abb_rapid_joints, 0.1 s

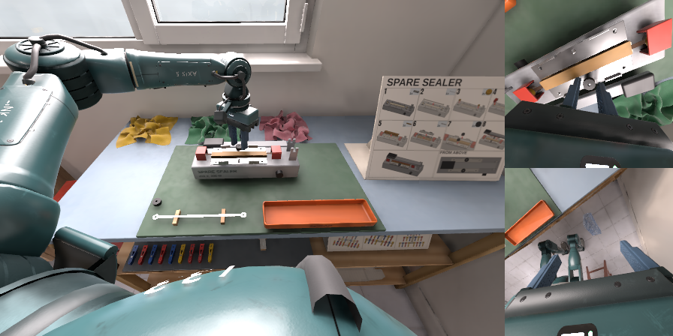R joints 143 70 -107 109 -61 115 -137, 337 -341 305, 0 1 -100, 0 -100 -1, 110. L joints 104 38 -107 87 -79 83 -151, 521 202 97, 1 0 -100, 31 95 0, 30. Torso joints 246. Base. Head 18 45. Camera 107 25 436, 67 22 -71, 31 -95 0
T_ROB_R: MoveAbsJ [143.1,69.7,-106.9,109.2,-60.6,114.8,-136.6], vmax, fine, tool0;
T_ROB_R: g_MoveTo 110.0;
T_ROB_L: MoveAbsJ [104.1,37.8,-106.7,86.6,-78.7,82.8,-151.4], vmax, fine, tool0;
T_ROB_L: g_MoveTo 29.7;
Set_torso [245.9];
Set_base [0.0,0.0,0.0];
Set_head [17.9,44.9];

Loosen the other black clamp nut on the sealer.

T_ROB_L: MoveAbsJ [104.0,37.8,-106.7,86.6,-78.8,82.7,-151.4], vmax, fine, tool0;
Set_base [-0.1,0.1,0.0];
